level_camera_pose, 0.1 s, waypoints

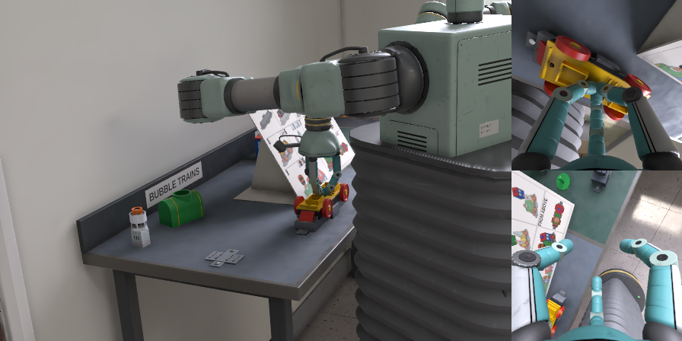R 373 367 1746, -18 89 43, 77 40 -50, 74, tips 0 -45 147, 39 22 147, -39 22 146. L 114 507 1469, 0 100 1, -54 -1 84, 0, tips 0 5 145, 5 -3 145, -5 -3 145. Base. Camera 566, -2 29 96, 100 7 0
R593592686482589543577540450074t500500500i500500500m500500500 L528627617500600501446499584000t500500500i500500500m500500500 B500500500

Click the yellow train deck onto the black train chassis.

R593592687482589543577540450074 L528625617499600501446499584000t500505500i502498500m497500499 B499500500
